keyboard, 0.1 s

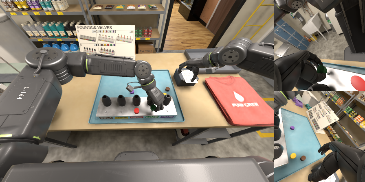R 254 353 365, 0 100 0, -58 0 82, 65, tips 12 0 104, 20 78 106, 6 78 105, -8 34 56, -18 33 50. L 80 429 224, 0 100 0, -74 0 67, 20, tips 13 -24 104, 20 -57 105, 5 -57 105, -8 -35 47, -18 -35 43. Base. Head -1 53. Camera 528, 0 80 60, 100 0 0

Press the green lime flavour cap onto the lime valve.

L> a1 f10 x15
